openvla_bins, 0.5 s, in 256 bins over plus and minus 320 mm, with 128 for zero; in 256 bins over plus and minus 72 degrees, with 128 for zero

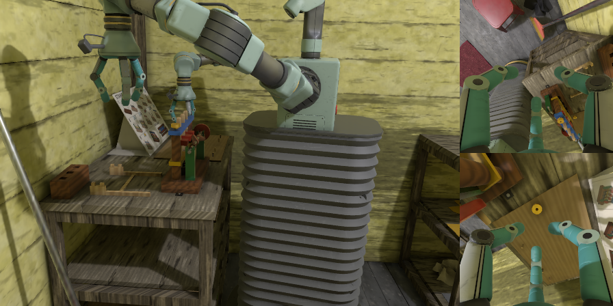R -190 -133 1581, -2 96 28, -45 -25 86, 41, tips 0 -29 147, 25 14 147, -25 14 146. L -253 -132 886, -2 96 29, -100 -5 7, 60, tips 0 38 147, 33 -19 147, -32 -19 146. Base. Camera 1253, 3 -96 -29

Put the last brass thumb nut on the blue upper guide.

127 160 138 129 128 128 74 128 128 128 128 128 128 128 128 128 128 128 128 128 128 128 107 128 128 128 128 128 128 128 128 128 128 128 128
